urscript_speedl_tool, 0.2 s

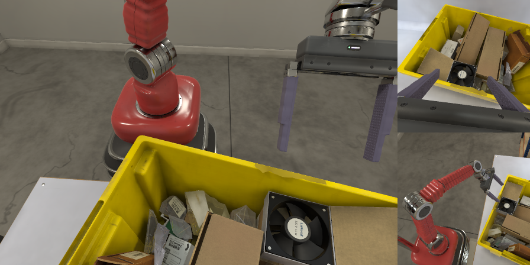R 209 291 216, -9 76 -64, -99 1 15, 128. Camera 683, 0 76 65, 100 0 0

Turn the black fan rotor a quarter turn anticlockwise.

halt
